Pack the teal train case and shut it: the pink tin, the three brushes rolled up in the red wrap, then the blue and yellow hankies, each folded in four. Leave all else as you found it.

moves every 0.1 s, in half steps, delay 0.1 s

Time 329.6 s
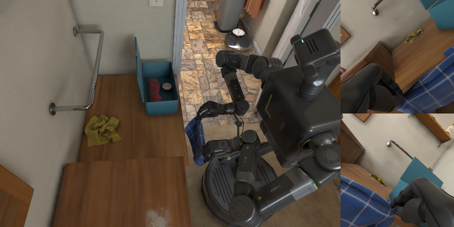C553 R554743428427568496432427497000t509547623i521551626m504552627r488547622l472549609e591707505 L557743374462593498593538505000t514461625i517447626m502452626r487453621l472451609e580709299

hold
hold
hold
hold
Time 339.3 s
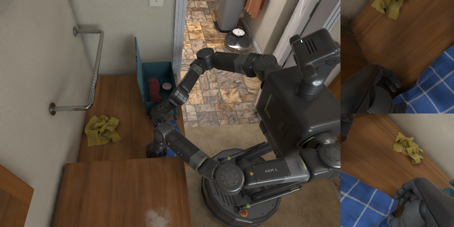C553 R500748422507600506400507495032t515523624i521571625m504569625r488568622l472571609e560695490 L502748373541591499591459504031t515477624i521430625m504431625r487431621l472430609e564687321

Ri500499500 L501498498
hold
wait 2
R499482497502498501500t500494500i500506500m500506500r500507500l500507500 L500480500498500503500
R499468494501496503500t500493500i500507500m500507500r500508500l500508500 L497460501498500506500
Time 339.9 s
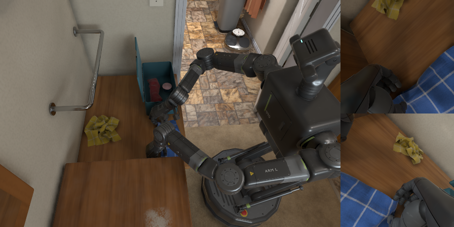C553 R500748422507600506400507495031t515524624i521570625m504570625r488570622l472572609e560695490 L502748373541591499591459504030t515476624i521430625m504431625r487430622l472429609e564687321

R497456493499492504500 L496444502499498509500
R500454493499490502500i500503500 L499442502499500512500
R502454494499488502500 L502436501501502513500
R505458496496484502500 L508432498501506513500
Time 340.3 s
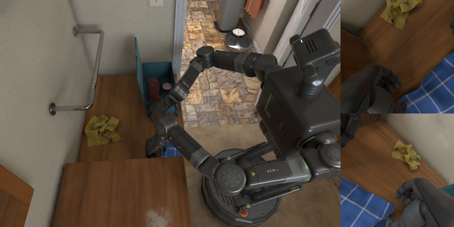C553 R499740421505600506401505489044t515517624i521576625m504577625r488577622l472579609e560693490 L501737374534594498594466505030t515476624i521430625m504431625r487430622l472429609e563683319

R508462496495480504500 L514430497503508514500e501468467
R512464493495476504500 L520430499503512514500
R513466495495472504500 L523430499503514514500
R513468495493468503500 L524432500504516515500
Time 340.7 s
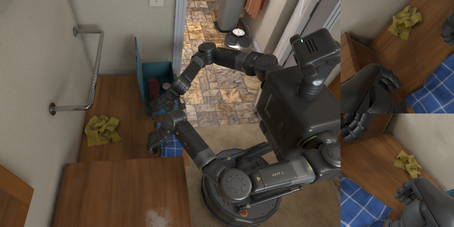C553 R500732420502600503404502474045t515517624i521577625m504577625r488577622l472579609e561689493 L503723374524597497597476498030t515476624i521430625m504431625r487430622l472429609e563677312

R513472495494468501500 L526436498504514515500
R514472493496470502500 L527442496504512512500
R514476493499470502500 L529448486502510511500
R513478495500470500500 L531452473502508511500
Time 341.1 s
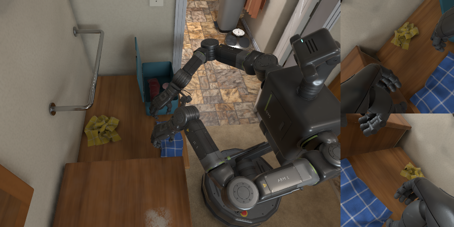C553 R503727419500600500412500453045t515517624i521577625m504577625r488577622l472579609e564686498 L508711373514599498598486488030t515476624i521430625m504431625r487430622l472429609e565673304

R513478495500468500500 L534454453502508511500e524482439
R514478493500466500500 L538454437502508511500
R516480491500466500500 L540458423502508511500
R514482490500466500500 L541466419502506508500
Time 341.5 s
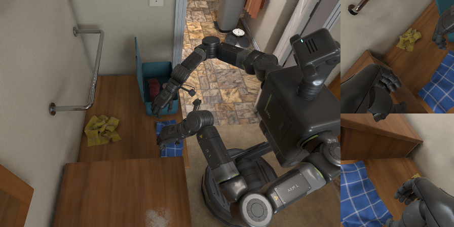C553 R505723417500600500425500433045t515517624i521577625m504577625r488577622l472579609e565684499 L514702363505600499598495482030t515476624i521430625m504431625r487430622l472429609e570669292

R513486492500468500500 L538474419501504506500
R513490495498470499500 L536482423501502503500
R514492493498468499500 L536490425501502503500e557498437
R514492490500468500500 L536496430
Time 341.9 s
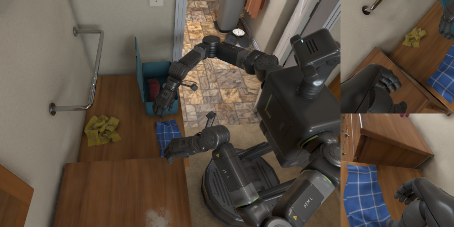C553 R508721416500600500443500418045t515517624i521577625m504577625r488577622l472579609e565683500 L521697347500600499598500480030t515476624i521430625m504431625r487430622l472429609e581669276

R513492487500466500500 L536498430
R512494489500466500500e487496491 L534498429
R512496489500470500500 L532498432
R511496491500472500500 L530498438
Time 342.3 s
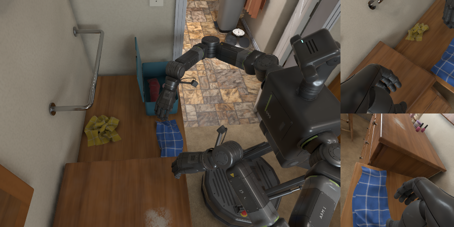C553 R510720414500600500464500407045t515517624i521577625m504577625r488577622l472579609e564682498 L528697332499600499598500479030t515476624i521430625m504431625r487430622l472429609e593670265

R510494492500476500500 L525498449
R508496496500482500500 L519498462
R505498496500490500500 L512498479
hold
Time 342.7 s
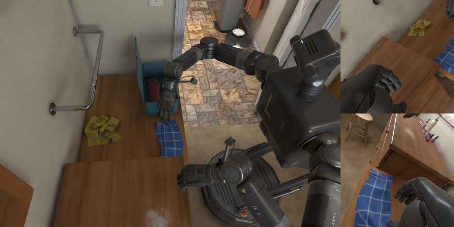C553 R512719412500600500479500402045t515517624i521577625m504577625r488577622l472579609e562683497 L533697322499600500598500479030t515476624i521430625m504431625r487430622l472429609e603670258

hold
hold
hold
R505514486502490501500t500497500i500503500m500503500r500503500l500503500
R507532471501478503500t500496500m500504500l500504500
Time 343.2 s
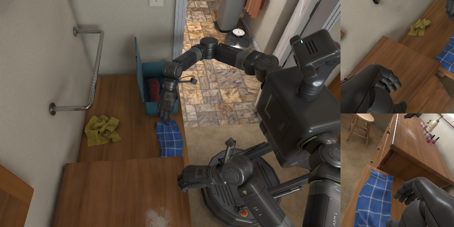C553 R512720412500600500479500402045t515517624i521577625m504577625r488577622l472579609e561683496 L533697322500600499598500479030t515476624i521430625m504431625r487430622l472429609e604670258

R508548460501470503500i500503500m500503500r500503500
R508552457501466503500
R508556460501470503500
R506556466501480503500
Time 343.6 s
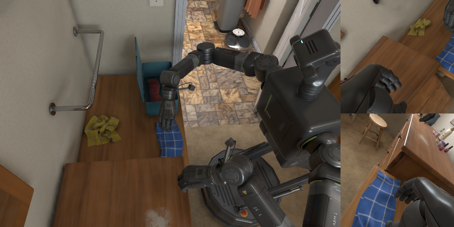C553 R513729405499600500499500400052t515513624i521580625m504580625r488580622l472583609e557688490 L533697322500600499598500479030t515476624i521430625m504431625r487430622l472429609e604670258

R505556475501490503500
R504556483
R503554492
R502546494
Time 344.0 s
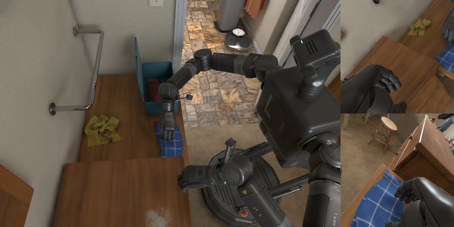C553 R514741399497600501508501400052t515513624i521580625m504580625r488581622l472583609e556694485 L533697322500600499598500479030t515476624i521430625m504431625r487430622l472429609e604670258

R501526496
R501506498
R502498501
hold
hold
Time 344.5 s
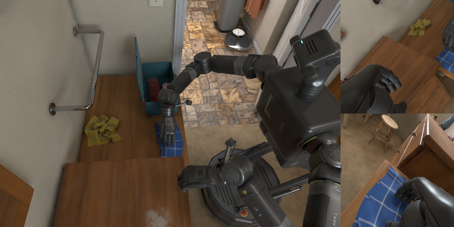C553 R514747398497600500508501400052t515513624i521580625m504580625r488581622l472583609e556697484 L533697322500600499598500479030t515476624i521430625m504431625r487430622l472429609e604670258

hold
R500506500
R500514500498500499500
R503518499
R503514499498498499500e499500497
hold
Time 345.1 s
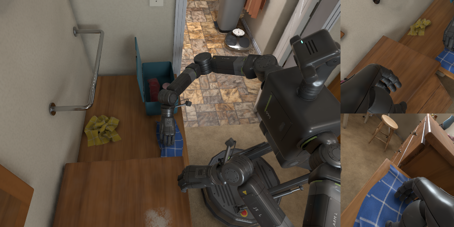C553 R513750399498600500508500400052t515513624i521580625m504580625r488581622l472583609e557698483 L533697322500600499598500479030t515476624i521430625m504431625r487430622l472429609e604670258

R500500500
hold
hold
hold
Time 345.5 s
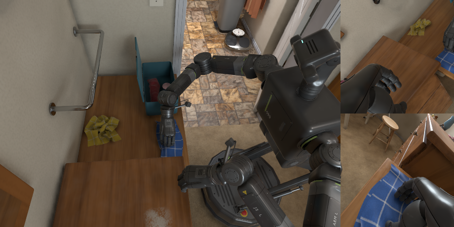C553 R513751398498600500509500400052t515513624i521580625m504580625r488581622l472583609e556698483 L533697322500600499598500479030t515476624i521430625m504431625r487430622l472429609e604670258

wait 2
R503500499
R502504501
R502506501
R500504500
R501504498
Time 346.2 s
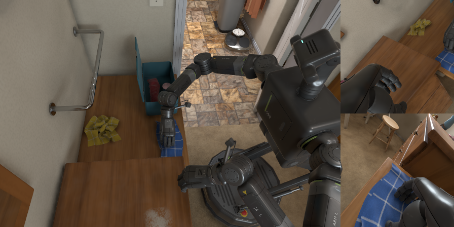C553 R513752398498600500509500400052t515513624i521580625m504580625r488581622l472583609e557698483 L533697322500600499598500479030t515476624i521430625m504431625r487430622l472429609e604670258

R503504499
R502506501
hold
hold
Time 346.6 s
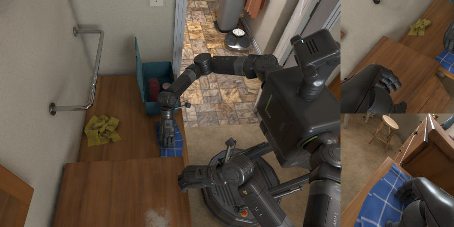C553 R513753398498600499509499400052t515513624i521580625m504580625r488581622l472583609e557698483 L533697322500600499598500479030t515476624i521430625m504431625r487430622l472429609e604670258

Rt500501500 L500498500
Ri500501500
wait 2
Rt500506500i500496500m500495500r500495500l500495500
hold
R502504501i500495500r500495500
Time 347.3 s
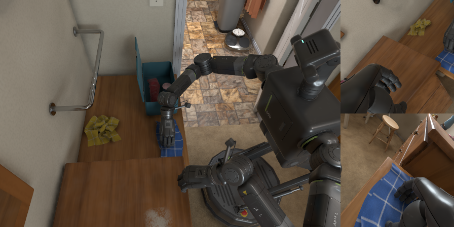C553 R513753398498600499509500400051t515513624i521579625m504579625r488580622l472582609e557699483 L533697322500600499598500479030t515476624i521430625m504431625r487430622l472429609e604670258

Ri500495500m500495500r500495500l500495500
R503504502t500504500m500495500r500495500
Rt500504500i500495500r500495500l501495500
Rt500504500i500496500m500495500r500495500l501495500
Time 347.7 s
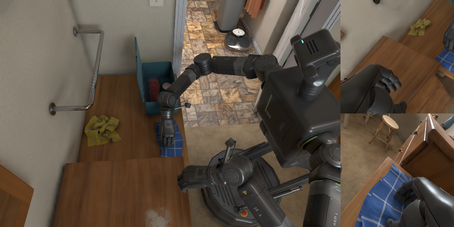C553 R513753398498600499509500400042t515517624i521575625m504573625r488573622l472575609e556698483 L533697322500600499598500479030t515476624i521430625m504431625r487430622l472429609e604670258

Rt500505500i500496500m500496500r500495500l500495500
Ri500496500m500495500r500495500l500495500
Rt500505500i500496500m500495500r500495500l500495500
Rt500505500i500496500m500495500r500495500l500495500
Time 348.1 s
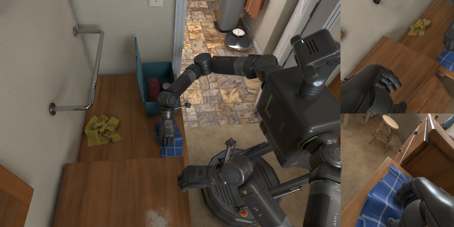C553 R513753398498600499509500400035t515520624i521571625m504567625r488567622l472569609e557698483 L533697322500600499598500479030t515476624i521430625m504431625r487430622l472429609e604670258

Rt500505500i500495500m500495500r500495500l500495500
Rt500506500m500495500r500495500l500495500
Rt500506500i500495500m500495500r500495500l500494500
Rt501506500i500495500m500495500r500495500l500494500
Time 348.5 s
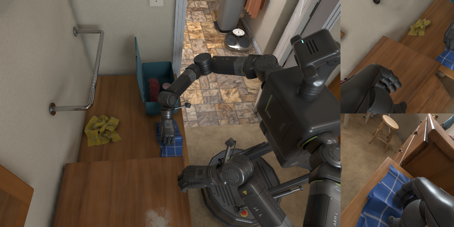C553 R513753398498600499509500400026t514523625i521566625m504561625r488561622l472563609e557698483 L533697322500600499598500479030t515476624i521430625m504431625r487430622l472429609e604670258

Rt501506500i500495500m500495500r500495500l500494500
Rt501507500i500495500m500495500r500495500l500494500
Rt500507500i500495500m500495500r500495500l500494500
Rt500507500i500494500m500495500r500495500l500494500
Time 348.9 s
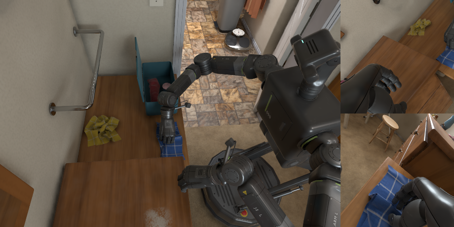C553 R513753398498600499509500400015t515528625i521562626m504555625r488555622l472556609e557698483 L533697322500600499598500479030t515476624i521430625m504431625r487430622l472429609e604670258

Rt500508500i500494500m500495500r500494500l501495500
Rt501509499i500494499m500494499
Rt501503499i500493499m500495499
hold
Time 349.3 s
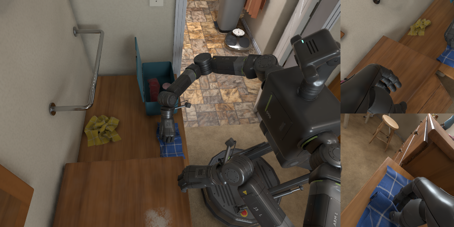C553 R513752398498600500509500400004t514533626i521555626m504550626r488548622l472550610e557698483 L533697322500600499598500479030t515476624i521430625m504431625r487430622l472429609e604670258

Ri500495500
Ri500495499
Rt501504499i500498499
R503504502t501514497i499495498m500497499
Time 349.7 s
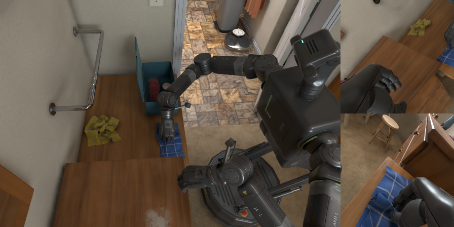C553 R513753398498600500509500400001t515533625i521551626m504547625r488547622l473549610e557698483 L533697322500600499598500479030t515476624i521430625m504431625r487430622l472429609e604670258

Rt503523492i499490496m501495497
Rt503528489i498487494m501493496
Rt503528489i498485494m501492496
hold
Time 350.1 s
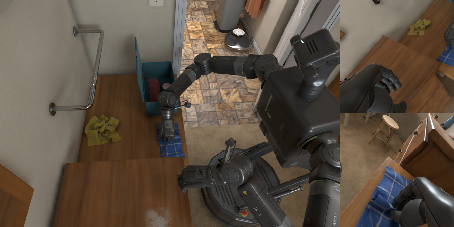C553 R513753398498600500509500400000t514536625i520551625m504548625r488547622l473549610e557698483 L533697322500600499598500479030t515476624i521430625m504431625r487430622l472429609e604670258

Rt504527489
Rt504528489
R502498501t504528488
R502490501
R503480499i503484493
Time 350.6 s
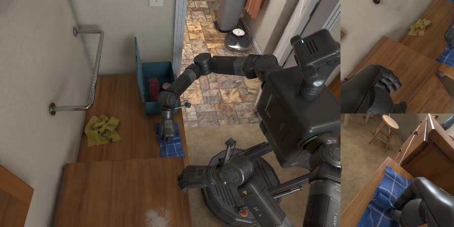C553 R513753398498600500509500400000t514536625i517551626m504548626r488547622l473549610e557698483 L533697322500600499598500479030t515476624i521430625m504431625r487430622l472429609e604670258

R503468499
R502460501
R502456501
R502456501
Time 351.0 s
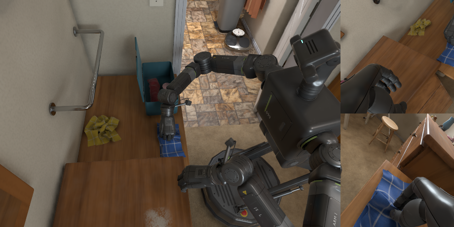C553 R513747398498600499509500400000t515537625i517551626m504548626r488547622l473549610e556696484 L533697322500600499598500479030t515476624i521430625m504431625r487430622l472429609e604670258

R499454502
R498454503499500497500
R498452503
R498454503499502497500
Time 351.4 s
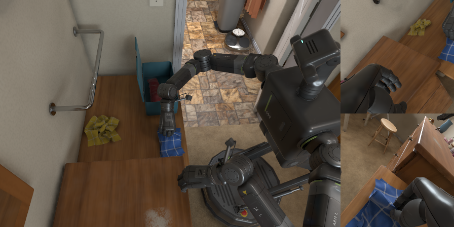C553 R513738399498600499509499400000t515537625i517552626m504548626r488547622l473549610e555693484 L533697322500600499598500479030t515476624i521430625m504431625r487430622l472429609e604670258

R496454502
R494456505501500498500
R493458510
R490458515
